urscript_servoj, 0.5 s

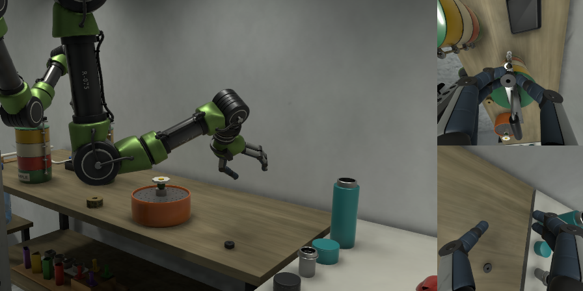R joints 33 -3 117 36 -107 30, 510 -381 990, 70 -15 -70, 28 -85 45, 75, tips 0 -47 146, 12 45 147, -12 45 147. L joints 28 22 104 27 -95 146, 569 426 1065, 0 0 -100, 96 -28 0, 16, tips 0 16 146, 12 -15 146, -12 -19 147. Torso joints 705. Base. Camera -538 -1051 1322, 79 58 -21, 60 -80 2
servoj([0.5721, -0.0480, 2.0502, 0.6216, -1.8603, 0.5321]) # right
rq_move(104) # right
set_thumb([0.000, -0.047, 0.146]) # right
set_index([0.012, 0.045, 0.147]) # right
set_middle([-0.012, 0.045, 0.147]) # right
servoj([0.4945, 0.3921, 1.8195, 0.4738, -1.6612, 2.5450]) # left
rq_move(222) # left
set_thumb([0.000, 0.016, 0.146]) # left
set_index([0.012, -0.015, 0.146]) # left
set_middle([-0.012, -0.019, 0.147]) # left
set_torso([0.705])
set_base([0.000, 0.000, 0.0000])

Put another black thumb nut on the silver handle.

servoj([0.5685, -0.1181, 2.0352, 0.2298, -1.8885, -0.1553]) # right
rq_move(175) # right
set_thumb([0.000, -0.029, 0.144]) # right
set_index([0.012, 0.030, 0.145]) # right
set_middle([-0.012, 0.030, 0.145]) # right
servoj([0.4941, 0.3915, 1.8177, 0.4735, -1.6589, 2.5443]) # left
rq_move(251) # left
set_thumb([0.000, 0.006, 0.142]) # left
set_index([0.012, -0.009, 0.144]) # left
set_middle([-0.012, -0.007, 0.143]) # left
set_base([0.000, 0.000, -0.0001])
